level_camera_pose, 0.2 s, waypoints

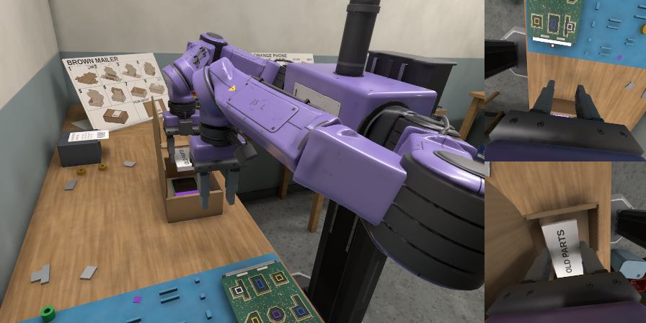R -136 352 706, 0 100 0, 93 0 36, 54. L -28 314 459, 0 100 0, -94 0 -35, 41. Base. Camera 455, 3 45 89, 100 -6 0
R466588427500600500593500536054 L493579365500600500406500465041 B500500500

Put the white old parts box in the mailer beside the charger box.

R467588425500600500593500536052 L493578365500600499406500465041
